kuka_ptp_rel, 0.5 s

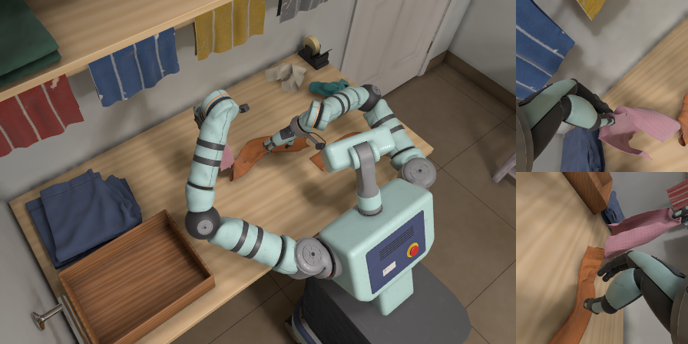R joints 123 42 -50 110 112 -105 58, 504 56 948, 26 -11 -96, 39 92 0, 43, tips 12 11 104, 18 68 105, 3 67 105. L joints 137 75 -55 86 135 -135 93, 598 257 1097, 1 0 -100, -100 -6 -1, 0, tips 13 -30 105, 18 -41 105, 3 -39 106. Torso joints 42. Base. Camera -122 626 2052, 44 -34 -83, -60 -80 2

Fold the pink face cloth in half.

R: PTP_REL {A1 0.69, A2 0.72, A3 -0.22, A4 -1.39, A5 2.37, A6 0.50, A7 3.35}
R: GRIP(43.8)
L: PTP_REL {A1 -13.85, A2 -2.03, A3 8.42, A4 0.75, A5 -11.56, A6 10.58, A7 -12.83}
SET_torso({t1 -1.6})
